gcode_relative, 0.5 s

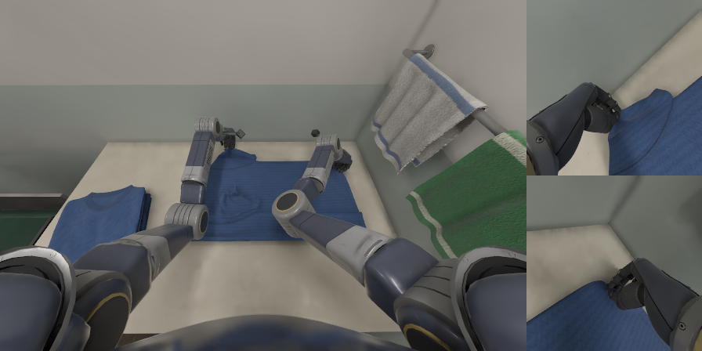R 612 -325 816, 1 -2 -100, 43 -90 3, 0, tips 15 44 122, 21 57 126, 4 56 124, -13 52 122, -27 53 109. L 682 149 867, 0 0 -100, -99 17 0, 0, tips 17 -48 121, 22 -59 126, 4 -53 124, -12 -50 122, -28 -52 109. Base. Head 0 54. Camera 107 1 1454, 58 0 -81, 0 -100 0

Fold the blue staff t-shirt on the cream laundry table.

T1 G91 G1 X-8.1 Y-0.6 Z17.3
T1 M100 (middle) -0.6 -0.9 0.1
T1 M100 (ring) 0.0 -1.7 0.1
